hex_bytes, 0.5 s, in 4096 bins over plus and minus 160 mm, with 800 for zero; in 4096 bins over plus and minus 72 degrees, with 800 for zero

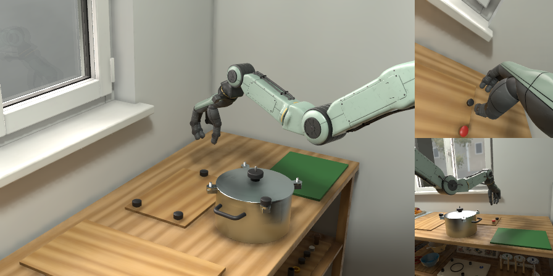R 14 713 1792, 1 100 -1, -71 1 70, 44, tips 19 24 148, 31 88 150, 8 88 150, -13 48 79. Base. Camera 1662, 1 37 93, 100 -2 0

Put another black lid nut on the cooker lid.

6B188F9688008008009E4800800800800800800800800800800800800800800800
